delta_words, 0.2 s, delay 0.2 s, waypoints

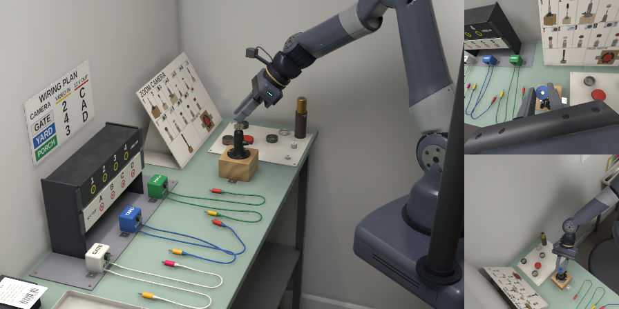R 17 747 1550, -66 75 -2, -2 1 100, 25. Camera 912, 0 49 87, 100 0 0

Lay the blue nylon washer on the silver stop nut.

R down 12 tipaway 0 close 2
